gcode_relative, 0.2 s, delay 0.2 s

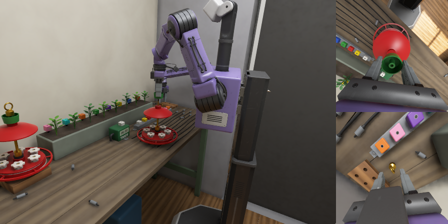R 520 -542 875, 0 0 -100, 63 78 0, 43. L 365 -8 1082, -1 0 -100, -28 96 1, 52. Base. Camera -5 1071 1381, 26 -91 -33, -95 -30 5

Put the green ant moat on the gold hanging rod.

T2 G91 G1 X-0.1 Y-0.1 Z-6.9 A0.0 B0.0 C0.0 S50.0
